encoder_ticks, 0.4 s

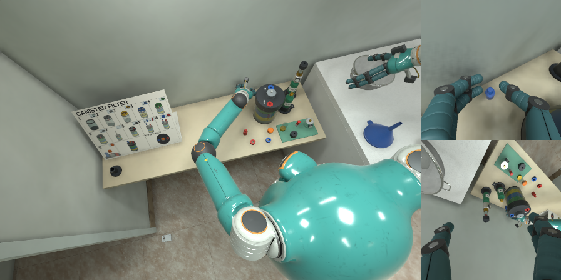R joints 88 122 -65 128 117 -57 -90, 379 -354 367, 51 28 -81, -47 88 0, 126, tips 0 -75 146, 12 74 147, -12 74 147. L joints 70 25 -66 69 -135 36 -62, 649 -51 77, 60 -48 -64, -63 -78 -1, 28, tips 0 23 146, 12 -22 146, -12 -22 147. Torso joints 483. Base. Camera 73 285 988, 38 -5 -93, -33 -94 -8
3045,3438,1312,3500,3381,1395,1025,126,0,-75,146,12,74,147,-12,74,147,2843,2334,1299,2828,513,2453,1342,28,0,23,146,12,-22,146,-12,-22,147,483,0,0,2048

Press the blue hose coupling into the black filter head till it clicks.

3045,3439,1312,3500,3381,1395,1025,126,0,-75,146,12,74,147,-12,74,147,2818,2298,1283,2756,506,2397,1320,28,0,23,145,12,-22,146,-12,-22,147,483,0,0,2048
